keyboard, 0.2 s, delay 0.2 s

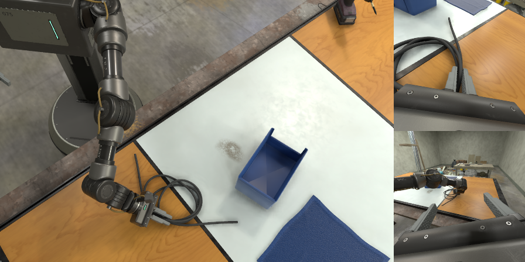R -585 948 577, 82 17 -55, -51 -21 -83, 110. L -57 1267 271, 78 57 -25, -31 0 -95, 12. Camera 1312, 3 90 44, 100 -4 0

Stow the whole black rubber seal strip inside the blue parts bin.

L> d4 r20 w2 i1 e1 l1 x12
